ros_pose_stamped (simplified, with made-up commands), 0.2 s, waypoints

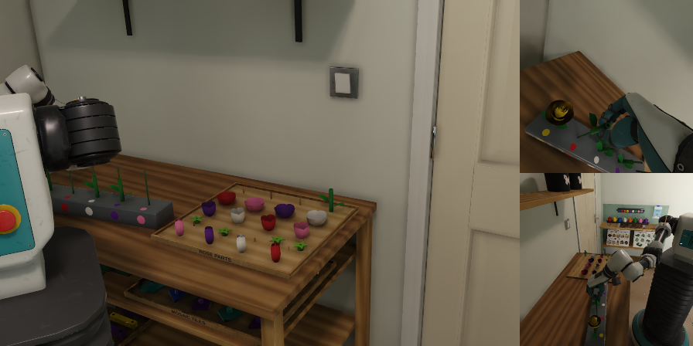R 698 -144 217, 0 0 -100, 70 -71 0, 3, tips 14 37 125, 23 55 126, 6 56 125, -10 41 61, -22 40 55. Base. Camera -948 -135 693, 87 -32 -37, -36 -93 -5
pose: {position: {x: 0.6983, y: -0.1444, z: 0.2167}, orientation: {x: -0.925, y: -0.380, z: -0.001, w: 0.000}}
gripper: {position: 0.0033}
thumb: {thumb_x: 0.0143, thumb_y: 0.0373, thumb_z: 0.1247}
index: {index_x: 0.0234, index_y: 0.0551, index_z: 0.1256}
middle: {middle_x: 0.0059, middle_y: 0.0562, middle_z: 0.1253}
ring: {ring_x: -0.0102, ring_y: 0.0406, ring_z: 0.0610}
little: {little_x: -0.0216, little_y: 0.0405, little_z: 0.0552}
base: {forward: 0.0000, left: 0.0000, turn_left: 0.000}

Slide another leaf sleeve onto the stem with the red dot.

pose: {position: {x: 0.6977, y: -0.1450, z: 0.2238}, orientation: {x: -0.925, y: -0.380, z: -0.001, w: 0.000}}
gripper: {position: 0.0000}
thumb: {thumb_x: 0.0150, thumb_y: 0.0424, thumb_z: 0.1234}
index: {index_x: 0.0226, index_y: 0.0520, index_z: 0.1246}
middle: {middle_x: 0.0066, middle_y: 0.0534, middle_z: 0.1248}
ring: {ring_x: -0.0104, ring_y: 0.0409, ring_z: 0.0609}
little: {little_x: -0.0212, little_y: 0.0405, little_z: 0.0552}
